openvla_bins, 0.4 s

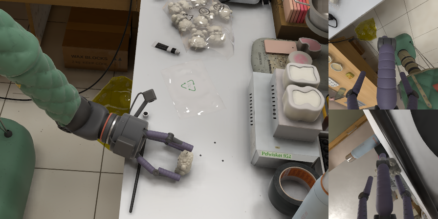R 39 98 951, 93 37 -3, -20 58 79, 68. L -203 -339 1060, -7 62 78, -3 78 -63, 102. Camera 838, 7 -62 -78

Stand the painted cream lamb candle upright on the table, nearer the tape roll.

93 106 119 128 128 128 171 128 128 128 128 128 128 255
